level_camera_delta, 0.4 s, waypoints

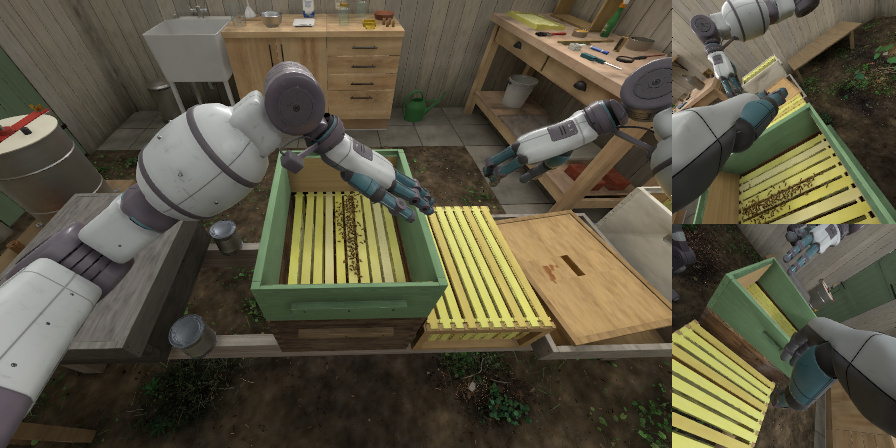R 420 406 505, -1 95 31, -100 0 -3, 57, tips 21 19 153, 30 97 154, 6 97 154. L 55 386 362, -1 100 0, -100 -1 -3, 35, tips 73 -128 92, 37 -177 119, 6 -189 126. Base. Head 0 49. Camera 1419, 0 75 66, 100 0 0

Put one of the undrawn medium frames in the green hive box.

R499500501500500500501t500500500i500500500m500501500 L500501501501500500501t500500501i500500501m500500500 B494432500
